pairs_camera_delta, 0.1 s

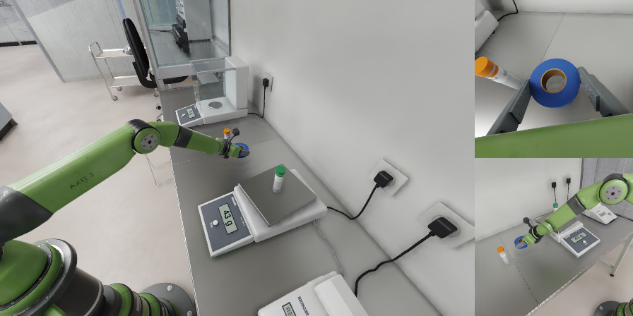R 11 -42 911, 49 2 87, 79 42 -45, 82. Camera 669, 0 -73 -69

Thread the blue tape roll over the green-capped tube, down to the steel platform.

position x=+21 y=-8 z=-60 rotation rx=+0.0 ry=+2.5 rz=+2.4 grip=-8
